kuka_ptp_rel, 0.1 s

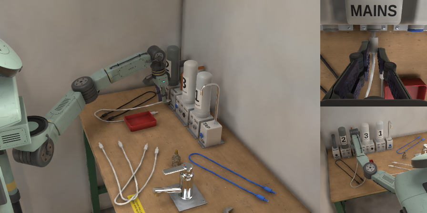R joints -51 100 78 49 -90 -96 2, 857 299 64, 16 0 -99, -1 -100 0, 13. Torso joints 581. Base. Camera 250 -1147 949, 33 80 -51, 93 -38 1

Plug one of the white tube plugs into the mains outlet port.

PTP_REL {A1 0.44, A2 -0.10, A3 -0.06, A4 -0.66, A5 0.20, A6 0.44, A7 0.28}
GRIP(0.1)
